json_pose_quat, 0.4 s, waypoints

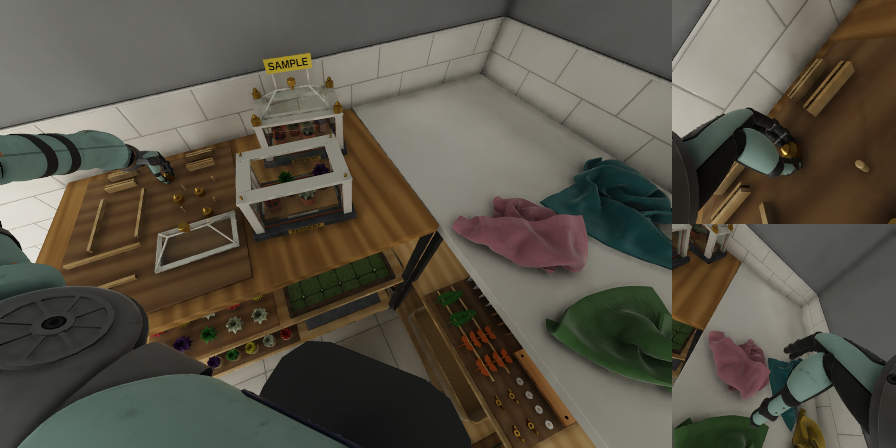R 427 -299 287, 0 0 -100, 98 20 0, 81, tips 13 -10 103, 18 89 104, 3 90 105. L 448 701 22, 0 0 -100, -83 -56 0, 19, tips 13 -23 105, 21 -55 106, 6 -54 106. Base. Head 20 47. Camera 154 28 493, 50 23 -83, 34 -94 -6
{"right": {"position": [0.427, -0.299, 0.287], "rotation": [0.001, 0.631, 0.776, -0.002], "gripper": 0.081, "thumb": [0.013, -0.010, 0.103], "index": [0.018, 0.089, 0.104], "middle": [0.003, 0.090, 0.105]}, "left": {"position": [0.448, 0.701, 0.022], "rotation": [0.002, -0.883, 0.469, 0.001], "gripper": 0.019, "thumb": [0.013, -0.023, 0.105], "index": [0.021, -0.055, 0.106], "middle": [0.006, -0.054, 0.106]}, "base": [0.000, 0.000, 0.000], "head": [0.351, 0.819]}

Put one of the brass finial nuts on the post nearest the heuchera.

{"right": {"rotation": [0.000, 0.631, 0.776, -0.001]}, "left": {"position": [0.447, 0.701, 0.022], "gripper": 0.002, "thumb": [0.015, -0.046, 0.096], "index": [0.018, -0.043, 0.102], "middle": [0.005, -0.043, 0.101]}, "head": [0.348, 0.820]}
